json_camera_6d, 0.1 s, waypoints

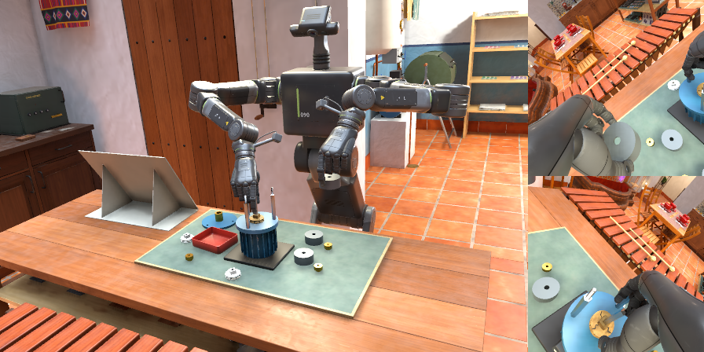R -25 84 1278, 18 93 32, -11 34 -93, 35, tips 15 13 125, 15 81 126, 6 44 74, -10 40 66, -21 39 59. L 176 3 1167, -1 92 40, 60 -31 74, 35, tips 15 -13 125, 15 -80 125, 6 -45 62, -10 -43 56, -22 -42 51. Base. Camera 1519, -7 -94 -33
{"right": {"position": [-0.025, 0.084, 1.278], "rotation": [0.978, -0.131, -0.160, -0.107, 0.341, -0.934], "gripper": 0.035, "thumb": [0.015, 0.013, 0.125], "index": [0.015, 0.081, 0.126], "middle": [0.006, 0.044, 0.074], "ring": [-0.010, 0.040, 0.066], "little": [-0.021, 0.039, 0.059]}, "left": {"position": [0.176, 0.003, 1.167], "rotation": [-0.801, -0.243, 0.547, 0.598, -0.314, 0.737], "gripper": 0.035, "thumb": [0.015, -0.013, 0.125], "index": [0.015, -0.080, 0.125], "middle": [0.006, -0.045, 0.062], "ring": [-0.010, -0.043, 0.056], "little": [-0.022, -0.042, 0.051]}, "base": [0.000, 0.000, 0.000]}

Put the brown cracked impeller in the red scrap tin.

{"right": {"position": [-0.022, 0.116, 1.290], "rotation": [0.979, -0.126, -0.163, -0.113, 0.338, -0.935], "gripper": 0.034, "thumb": [0.015, 0.013, 0.125], "index": [0.015, 0.080, 0.126], "middle": [0.006, 0.044, 0.074], "ring": [-0.010, 0.040, 0.065], "little": [-0.021, 0.038, 0.059]}, "left": {"position": [0.176, 0.003, 1.167], "rotation": [-0.798, -0.249, 0.549, 0.603, -0.305, 0.737], "gripper": 0.020, "thumb": [0.015, -0.025, 0.124], "index": [0.016, -0.069, 0.124], "middle": [0.006, -0.045, 0.063], "ring": [-0.010, -0.043, 0.056], "little": [-0.021, -0.041, 0.051]}, "base": [0.000, -0.001, 0.000]}
